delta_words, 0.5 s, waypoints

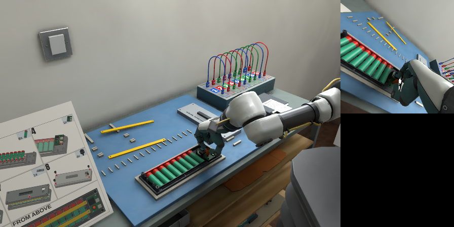R 109 556 701, -1 100 0, -62 -1 78, 8, tips 17 30 107, 18 63 108, 7 43 72, -10 41 63, -21 40 57. Base. Camera 595, -1 51 86, 100 1 0

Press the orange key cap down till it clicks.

R right 10 up 9 near 9 cw 1 close 1t500500500i500500499m500500502r500499503l500499502 B500501500
